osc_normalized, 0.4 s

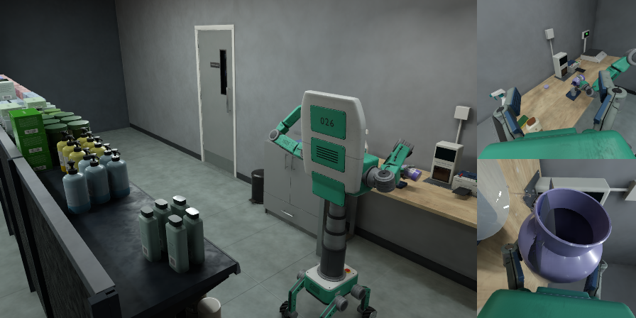R 692 -76 126, 92 -38 -10, 2 -21 98, 84. L 393 393 560, 75 -65 -14, -64 -76 7, 116. Base. Camera -1678 -1292 1109, 54 77 -34, 82 -58 -1

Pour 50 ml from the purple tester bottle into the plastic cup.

[0.001, 0.007, 0.016, -0.030, 0.003, 0.003, -0.27, 0.000, 0.000, 0.000, 0.000, 0.000, 0.000, -1.00, 0.000, 0.000, 0.000]
